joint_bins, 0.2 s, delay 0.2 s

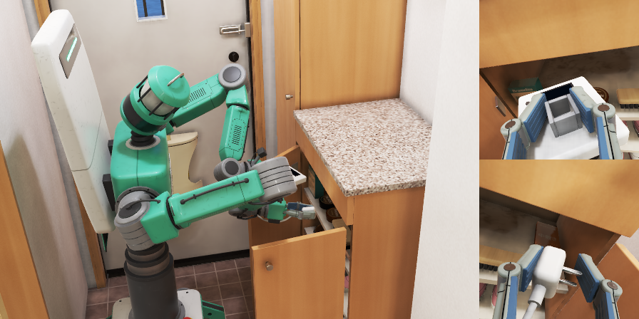R joints 109 7 51 123 25 105 126, 525 -89 812, 97 -15 -18, -12 -98 18, 37. L joints 114 13 53 132 35 107 137, 493 143 833, 93 25 -26, 25 -97 -4, 26. Torso joints 119. Base. Camera 159 -1552 1805, 9 88 -47, 99 -14 -6

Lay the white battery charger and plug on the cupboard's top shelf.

124 125 116 112 117 115 122 32 119 119 121 108 128 130 128 21 127 128 128 128
